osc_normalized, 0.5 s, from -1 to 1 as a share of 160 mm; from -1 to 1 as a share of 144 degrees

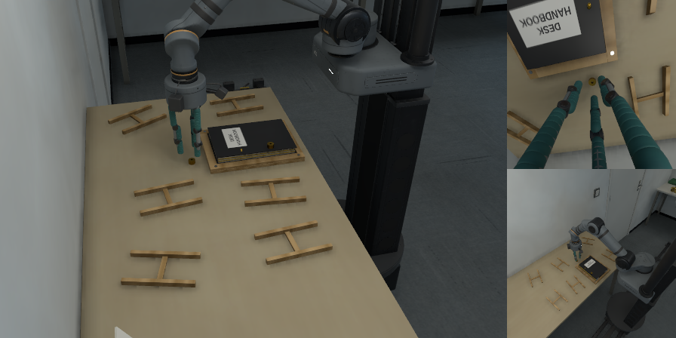R 569 190 49, 0 0 -100, -50 87 0, 39. Base. Camera 686 1379 814, -19 -79 -58, -97 24 0

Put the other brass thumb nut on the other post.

[0.009, 0.007, -0.185, 0.000, 0.000, 0.000, 0.47, 0.000, 0.000, 0.000]
